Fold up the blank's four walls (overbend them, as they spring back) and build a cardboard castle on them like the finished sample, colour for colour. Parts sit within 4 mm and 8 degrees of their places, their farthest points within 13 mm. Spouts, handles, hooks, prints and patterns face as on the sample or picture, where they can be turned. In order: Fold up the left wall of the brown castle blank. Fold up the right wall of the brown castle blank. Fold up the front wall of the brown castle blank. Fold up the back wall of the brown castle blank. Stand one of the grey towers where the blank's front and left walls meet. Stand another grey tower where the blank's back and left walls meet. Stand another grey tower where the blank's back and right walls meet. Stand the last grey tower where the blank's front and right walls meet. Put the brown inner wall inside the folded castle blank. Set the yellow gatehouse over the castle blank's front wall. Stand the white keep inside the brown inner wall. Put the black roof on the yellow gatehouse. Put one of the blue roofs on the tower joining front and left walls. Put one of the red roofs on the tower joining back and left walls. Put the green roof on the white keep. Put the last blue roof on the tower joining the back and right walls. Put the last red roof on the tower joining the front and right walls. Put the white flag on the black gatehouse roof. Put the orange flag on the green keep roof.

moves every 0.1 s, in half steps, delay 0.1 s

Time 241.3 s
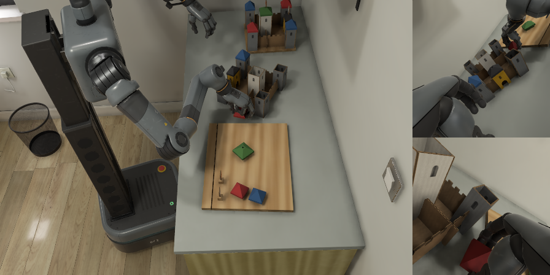C551 R510801522500600499594500465045t517516623i526577624m506578625r487542558e450753448 L473764614500600500415500552045t517484623i526422624m506422624r485422621e371691654

hold
R500490500
R500476500
R500454500
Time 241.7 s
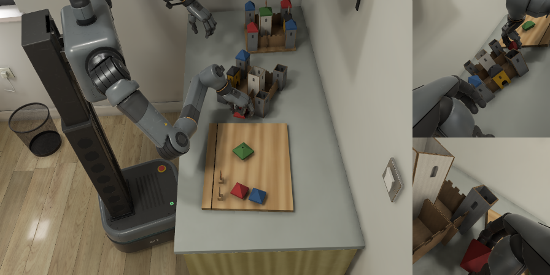C551 R510799522500600499594500466045t516516623i526577624m506578625r487542557e451753448 L473764613500600500415500552045t517484623i526422624m506422624r485422621e371691654

R500434500
R502414503500496500500e523480501
R507406507498492501500e529474504
R521412520498482501500e534472510
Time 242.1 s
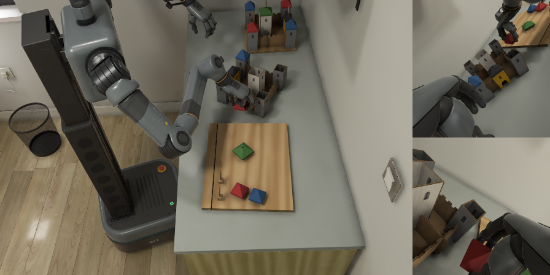C551 R510787523500600500594500467045t516516623i526577624m506578625r486542557e453751448 L473764614500600500415500552045t517484623i526422624m506422624r485422621e371691654

R530428533500472500500e536470514
R537448540500468500500
R541466542500466500500
R541480542500464500500
